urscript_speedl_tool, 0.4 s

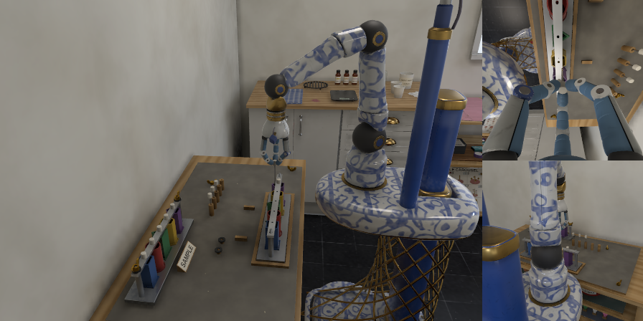R 91 571 1133, -2 100 0, -77 -1 64, 9, tips 0 -13 146, 12 7 146, -10 6 146. Base. Camera 1681, -2 45 89, 100 4 0

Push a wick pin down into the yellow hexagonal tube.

speedl(in_tool([-0.002, -0.018, 0.015, 0.00, 0.00, 0.00]), a=5)
rq_move(255)
set_thumb([0.000, 0.000, 0.000])
set_index([0.000, 0.000, 0.000])
set_middle([0.000, 0.000, 0.000])
set_base([0.000, 0.000, 0.000])
